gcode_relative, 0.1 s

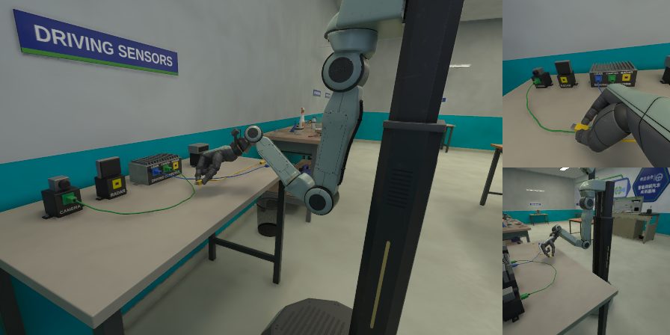R 502 198 64, -6 67 -74, 100 8 -1, 3, tips 22 39 149, 21 70 150, 8 52 79, -13 50 71. Base. Camera -163 783 351, 58 -77 -26, -80 -60 3

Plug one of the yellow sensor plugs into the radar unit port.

G91 G1 X7.1 Y10.2 Z2.0 A0.2 B-0.3 C-4.2 S0.0
M100 (thumb) 0.7 3.1 -1.0
M100 (index) 1.0 -2.1 -0.9
M100 (middle) 0.1 1.1 -0.6
M100 (ring) 0.0 0.6 -1.1
